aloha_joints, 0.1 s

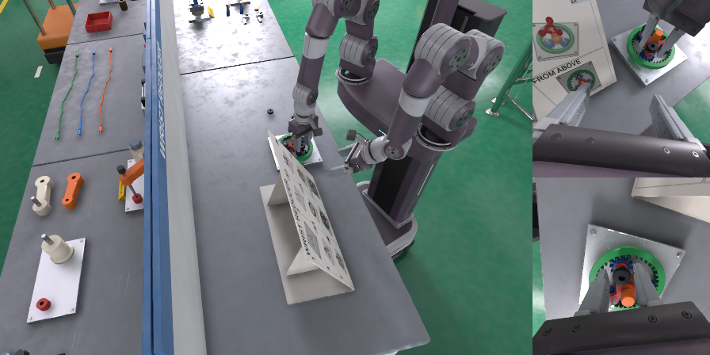R joints -15 13 38 115 -1 13 100, 333 -117 66, 1 0 -100, 99 10 1, 37. L joints 0 -4 58 124 117 44 2, 315 49 113, 33 -62 -71, -88 -47 0, 90. Torso joints 695. Base. Camera 872 593 974, -30 -56 -77, -85 52 -4
[-0.003, -0.072, 1.019, 2.166, 2.039, 0.772, 0.040, 0.96, -0.259, 0.233, 0.662, 2.014, -0.010, 0.219, 1.738, 0.40, 0.695, 0.000, 0.000, 0.000]

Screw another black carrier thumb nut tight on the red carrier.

[-0.003, -0.072, 1.019, 2.166, 2.039, 0.772, 0.040, 0.96, -0.260, 0.237, 0.659, 2.015, -0.019, 0.216, 1.268, 0.40, 0.695, 0.000, 0.000, 0.000]
